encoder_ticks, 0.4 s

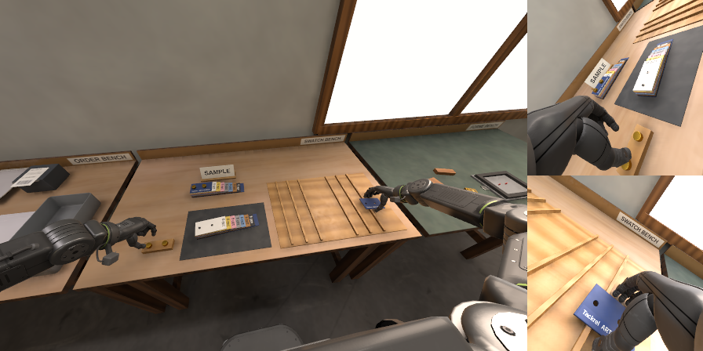R joints 60 73 -97 59 142 -27 -43, 495 -547 15, -1 19 -98, 100 -2 -1, 62, tips 12 2 104, 18 77 105, 3 76 105, -11 77 102, -23 78 91. L joints 94 80 -122 119 63 -29 20, 442 297 95, 0 0 -100, -86 50 0, 17, tips 13 -19 104, 13 -60 105, 5 -37 63, -8 -34 56, -18 -33 51. Torso joints 796. Base. Camera 134 -15 624, 70 -12 -71, -17 -98 0
2735,2874,945,2723,3668,1739,1555,62,12,2,104,18,77,105,3,76,105,-11,77,102,-23,78,91,3120,2962,656,3396,2768,1718,2277,17,13,-19,104,13,-60,105,5,-37,63,-8,-34,56,-18,-33,51,796,0,0,2048

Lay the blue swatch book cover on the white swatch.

2730,2870,948,2718,3674,1740,1548,53,12,7,104,18,72,105,3,72,106,-11,72,102,-23,74,92,3120,2962,656,3396,2768,1718,2278,17,13,-19,104,13,-60,105,5,-37,62,-8,-34,56,-18,-33,51,796,0,0,2048
